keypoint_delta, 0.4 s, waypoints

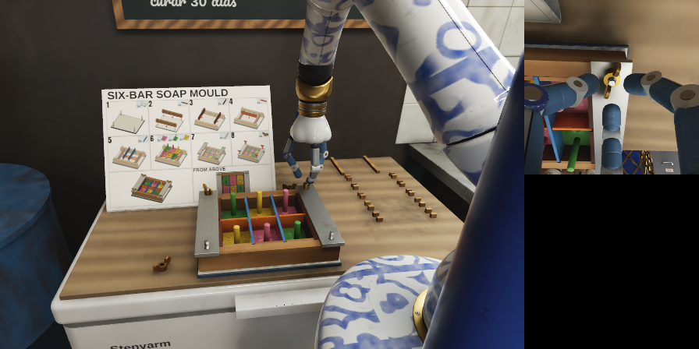R 110 375 725, 0 100 0, 94 0 -35, 25, tips 0 -21 146, 18 11 146, -18 10 146. Base. Camera 1336, 0 46 89, 100 -1 0

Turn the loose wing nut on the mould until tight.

R502500500499499461501499541t500499501i500500500m500500500 B500500500
